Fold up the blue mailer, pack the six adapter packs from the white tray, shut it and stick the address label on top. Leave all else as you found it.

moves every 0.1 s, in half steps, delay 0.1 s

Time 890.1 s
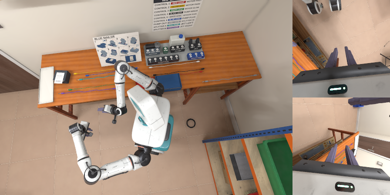C571 R398806328424564514437423512034e446718378 L381811283500600500482500402030e417733218

L499500498 B569502535
B567502535
B565502534
B561502532
B557501529
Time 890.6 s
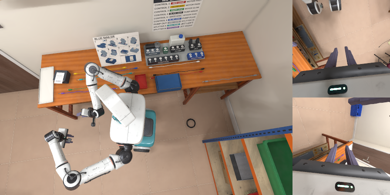C571 R361806318423564505436423504034e408718375 L351811271500600500494500400030e397733213

B552501526
B546501524
B540501521
B533501517
R501498502 L501500502 B525500513
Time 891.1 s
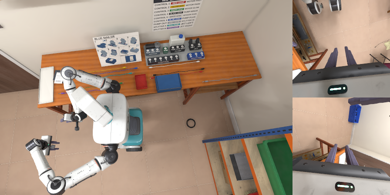C571 R331806306423564497436423498034e370718367 L325811258500600500504500400030e376733205

B517500509
B509500505
hold
hold
L501498502
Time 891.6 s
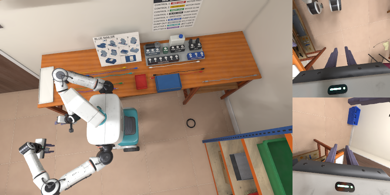C571 R324806303423564495436423496034e364718366 L320811255500600500507500400030e373733203

hold
hold
hold
R486498525
R472500553
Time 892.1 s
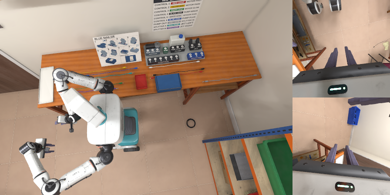C571 R324806304423564495436423496034e364718368 L320811256500600500506500400030e373733204

R457506581
R446512599500504500500e516514600
R442516610500520500500e509524580
R443516611500540500500e493540555
R451516605500556500500
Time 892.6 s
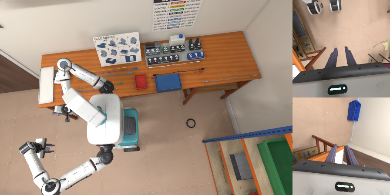C571 R313808326423564499436423500034e366722388 L320810256500600500506500400030e373733203

R460512594500562500500
R465508585503566500500
R469508580503566500500
R473510574500566500500
R476510572500566500500e477522465
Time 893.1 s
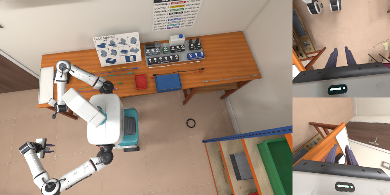C571 R301812354438564545448424538034e360731385 L320811256500600500506500400030e373733204

R478508571503564500500e478524464
R478508571503564500500e476532468
R477510574500564500500
R476512575501562502500
R476518579501560502500
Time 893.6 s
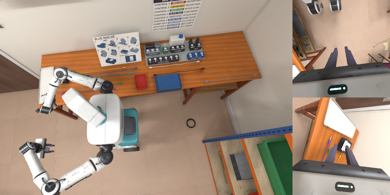C571 R294814374477565573480424562034e353741376 L320810256500600500506500400030e373733204

R479524583501554502500
R486530575501538502500
R492534560501518502500
R496522535501506502500
R499508513
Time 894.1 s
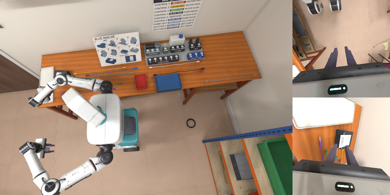C571 R291822393505564577503423564034e350753374 L320811256500600500506500400030e373733203

hold
hold
hold
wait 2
R500498500
hold
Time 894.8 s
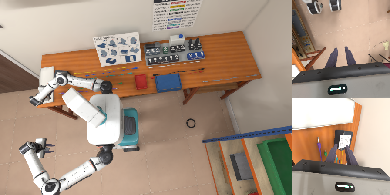C571 R291823393504564577504423564034e350753375 L320811256500600500506500400030e373733203

hold
hold
R500518510
R500534520e501526519
R499542526
R500540527
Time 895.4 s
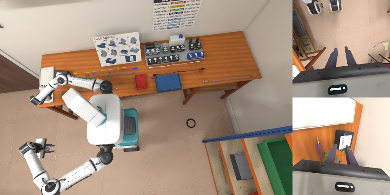C571 R291827396504564577503423564034e350757377 L320811256500600500506500400030e373733203

R501530542500498500500
R502518553e509514543
R502508540e510510537
R503500520e507506522
R500488507e505492511
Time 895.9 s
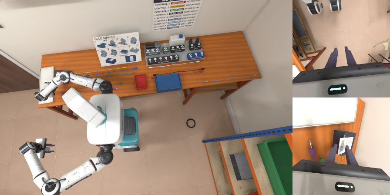C571 R291833407504564577503423564034e351760385 L320811256500600500506500400030e373733204

R500484503
R498488501
hold
R500500500500500500466
hold
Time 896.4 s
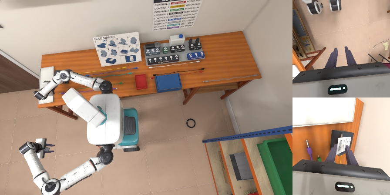C571 R291830407504564577503423564034e352759386 L320811256500600500506500400030e373733204

hold
hold
hold
hold
hold
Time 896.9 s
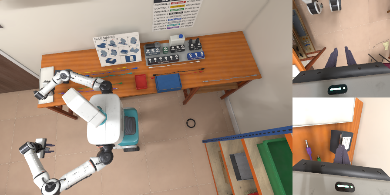C571 R291830408504564577504423564000e352759386 L320811256500600500506500400030e373733204

hold
R499482488
R498458477497500500500
R498436464
R499428458
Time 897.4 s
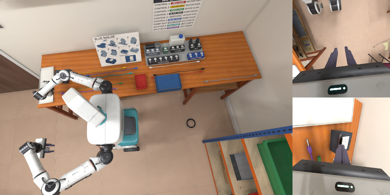C571 R291824404504565576503424564000e352754384 L320811256500600500506500400030e373733204

R507432448
R516444434500498500500
R524464418500480500500
R530484409502460499500
R531492408502446499500
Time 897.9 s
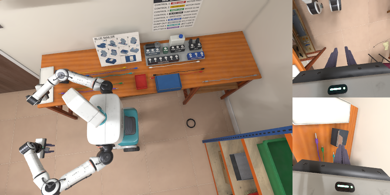C571 R294810388498565576499424565000e353746381 L320811256500600500506500400030e373733204

R529496407500440500500
R527498411499438498500
R525498415499436498500
R521498417499436498500
R523498416499438498500e515474514
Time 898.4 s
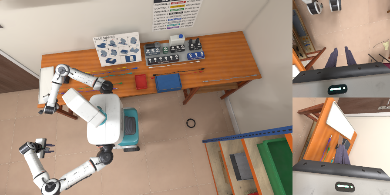C571 R302808363457564564465423553000e357737385 L320811256500600500506500400030e373733204

R525498415499438498500e515476514
R526498414499436498500
R528498410499436498500
R532496405500438500500
R537496398500440500500
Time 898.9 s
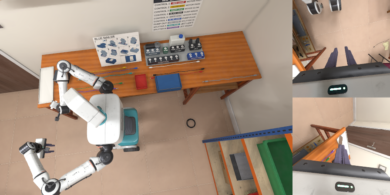C571 R309807337427564523439423520000e361732389 L320811256500600500506500400030e373733204

R542496392499444498500e502488489
R545496395499460498500e493486460
R542496402500480500500e482490431
R537498416500492500500e482494421
R530498436e489492434
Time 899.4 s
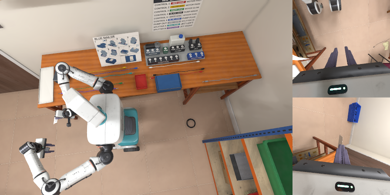C571 R320806312423564496436423496000e359730380 L320811256500600500506500400030e373733204

R517498465
hold
hold
R500500500
B499500500
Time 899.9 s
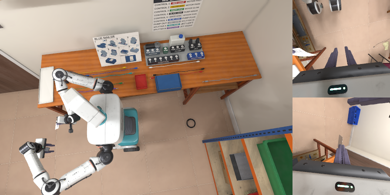C571 R324806303423564495436423496000e357729371 L320811256500600500506500400030e373733204

B495500498
B489500495
B481500491
B472500487
B465501483
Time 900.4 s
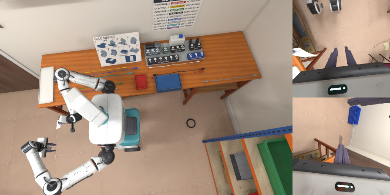C571 R328806305423564496436423497000e363729372 L324811258500600500505500400030e376733205

B458501480
B452501477
R501498502 L501500502 B446501474
B442502472
B438502471
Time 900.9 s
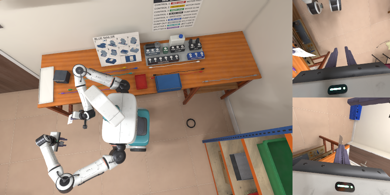C571 R356806316423564503436423503000e401729380 L348811269500600500496500400030e397733212

B434502469
R500500500 B432502468
B431502467
B430502467
B431502467
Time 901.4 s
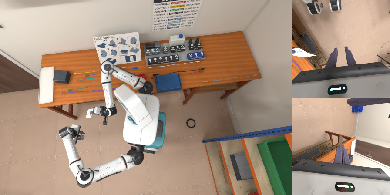C571 R396806326424564513437423511000e449729384 L381811281500600500484500401030e424733218

B433502467
B435502469
B438502471
B442501473
B447501475
